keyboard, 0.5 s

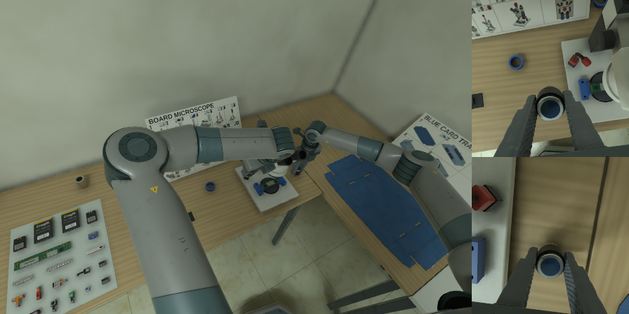R 362 871 656, 0 100 0, 90 0 44, 37. L 101 659 485, -16 93 33, 90 0 44, 36. Base. Camera 909, 6 77 64, 100 -8 0

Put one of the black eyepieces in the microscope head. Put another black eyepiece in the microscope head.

R> f1 w1 x10 L> d94 r81 s30 i11 j6 x36
